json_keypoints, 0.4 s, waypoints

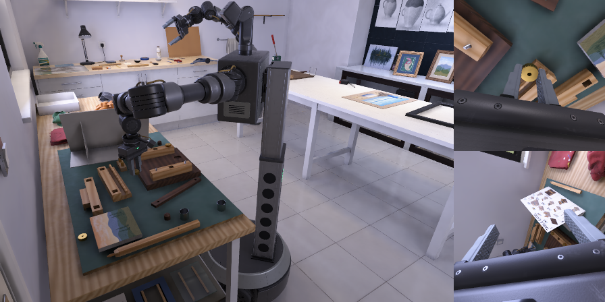R 549 -282 592, 60 62 -50, -1 -63 -78, 110. L 401 452 134, 2 0 -100, 26 97 1, 25. Base. Camera -204 1394 736, 21 -88 -43, -97 -24 1
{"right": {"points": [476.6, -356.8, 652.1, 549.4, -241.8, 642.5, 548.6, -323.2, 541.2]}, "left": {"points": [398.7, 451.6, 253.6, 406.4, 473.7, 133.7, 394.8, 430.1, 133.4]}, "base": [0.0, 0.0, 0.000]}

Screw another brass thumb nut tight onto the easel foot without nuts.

{"right": {"points": [477.2, -356.7, 651.5, 550.2, -241.9, 641.3, 549.2, -323.7, 540.3]}, "left": {"points": [368.8, 351.6, 254.2, 371.6, 360.9, 134.2, 366.4, 341.6, 134.3]}, "base": [0.0, 0.0, 0.001]}
